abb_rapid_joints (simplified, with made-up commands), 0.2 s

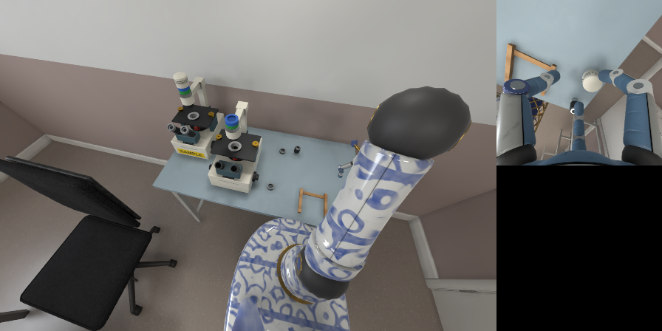R joints 1 23 -33 112 17 49 53, 427 -190 124, 1 1 -100, -10 -100 -1, 67, tips 0 -41 146, 36 21 146, -37 21 147. Torso joints 465. Base. Camera 10 164 717, 55 11 -83, 19 -98 0
MoveAbsJ [0.7,23.2,-32.7,112.5,17.4,49.0,52.8], v10, fine, tool0;
g_MoveTo 67.3;
Set_thumb [0.0,-41.3,146.2];
Set_index [36.1,20.7,146.0];
Set_middle [-36.6,20.7,146.9];
Set_torso [464.6];
Set_base [0.0,0.0,0.0];

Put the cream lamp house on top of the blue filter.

MoveAbsJ [4.9,26.5,-34.1,112.4,20.5,46.7,50.9], v300, fine, tool0;
g_MoveTo 67.6;
Set_thumb [0.0,-41.5,146.2];
Set_index [36.4,20.8,146.1];
Set_middle [-36.3,20.7,146.5];
Set_base [0.0,0.1,0.0];
